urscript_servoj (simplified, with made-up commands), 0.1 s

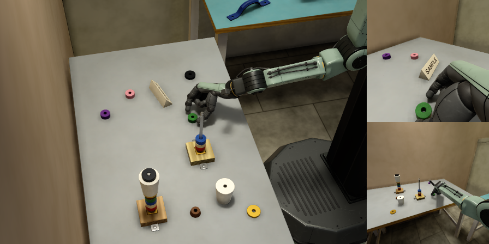R joints 4 -5 91 -33 -46 95, 597 -98 830, 55 17 -82, 30 -95 0, 30, tips 20 22 149, 20 90 150, 8 52 89, -13 48 80. Torso joints 762. Camera 1012 1035 2228, -20 -61 -77, -95 30 1
servoj([0.0743, -0.0851, 1.5866, -0.5703, -0.8057, 1.6579])
rq_move(188)
set_thumb([0.020, 0.022, 0.149])
set_index([0.020, 0.090, 0.150])
set_middle([0.008, 0.052, 0.089])
set_ring([-0.013, 0.048, 0.080])
set_torso([0.762])

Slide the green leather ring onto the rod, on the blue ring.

servoj([0.0705, -0.0729, 1.5422, -0.5901, -0.7812, 1.6876])
rq_move(207)
set_thumb([0.019, 0.028, 0.149])
set_index([0.020, 0.083, 0.150])
set_middle([0.008, 0.053, 0.089])
set_ring([-0.013, 0.048, 0.079])
